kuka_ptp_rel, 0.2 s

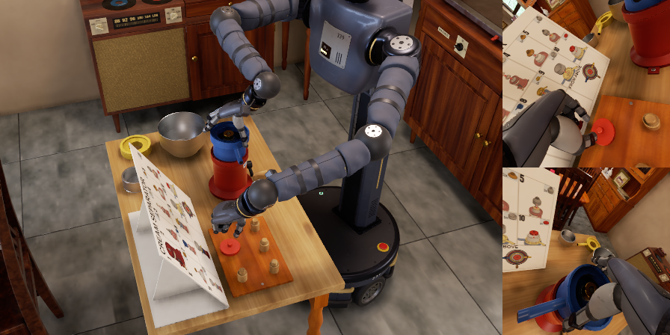R joints 96 -3 -99 80 73 -110 139, 533 35 205, 3 2 -100, 51 -86 0, 96, tips 23 -4 125, 24 128 112, 3 119 117, -17 116 113, -30 123 86. L joints 75 36 -85 50 114 -56 -57, 680 248 83, -1 0 -100, -51 86 0, 11, tips 15 -29 124, 15 -65 125, 6 -44 74, -10 -40 66, -21 -39 59. Torso joints 706. Base. Camera 1229 1145 1228, -43 -62 -66, -82 57 0

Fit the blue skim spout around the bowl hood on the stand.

R: PTP_REL {A1 -0.75, A2 -0.88, A3 -0.38, A4 -2.38, A5 0.17, A6 0.12, A7 -1.83}
R: GRIP(95.6)
L: PTP_REL {A1 0.04, A2 0.09, A3 -0.05, A4 0.25, A5 -0.08, A6 0.08, A7 0.18}
L: GRIP(10.4)
